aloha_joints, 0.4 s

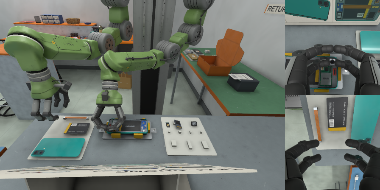R joints 26 -11 77 42 127 138 101, 473 -390 83, 0 0 -100, 100 0 0, 52, tips 18 -34 133, 18 34 133, -18 34 133, -18 -34 133. L joints -53 5 50 44 123 89 -61, 527 -184 49, 62 0 -79, 0 -100 0, 0, tips 18 8 130, 18 -5 130, -18 -12 131, -18 12 131. Torso joints 741. Base. Camera 861 -71 440, -82 2 -57, 0 100 3
[-0.918, 0.081, 0.869, 0.760, 2.151, 1.555, -1.070, 0.00, 0.018, 0.008, 0.130, 0.018, -0.005, 0.130, -0.018, -0.012, 0.131, -0.018, 0.012, 0.131, 0.454, -0.201, 1.350, 0.734, 2.222, 2.413, 1.769, 0.41, 0.018, -0.034, 0.133, 0.018, 0.034, 0.133, -0.018, 0.034, 0.133, -0.018, -0.034, 0.133, 0.741, 0.000, 0.000, 0.000]

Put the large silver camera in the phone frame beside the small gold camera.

[-0.920, 0.083, 0.861, 0.759, 2.152, 1.548, -1.062, 0.00, 0.018, 0.006, 0.129, 0.018, -0.002, 0.128, -0.018, -0.007, 0.129, -0.018, 0.008, 0.129, 0.454, -0.200, 1.350, 0.734, 2.222, 2.413, 1.769, 0.42, 0.018, -0.035, 0.134, 0.018, 0.035, 0.133, -0.018, 0.035, 0.133, -0.018, -0.035, 0.133, 0.741, 0.000, 0.000, 0.000]
